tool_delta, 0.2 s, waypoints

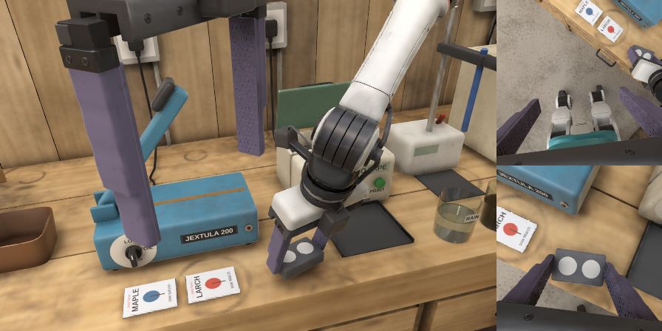R 57 439 465, -17 94 30, 87 0 50, 79. L -42 156 256, 0 100 0, 53 0 85, 128. Camera 482, -3 50 87, 100 5 0

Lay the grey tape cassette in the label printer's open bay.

R522508462499500502494 L500500500
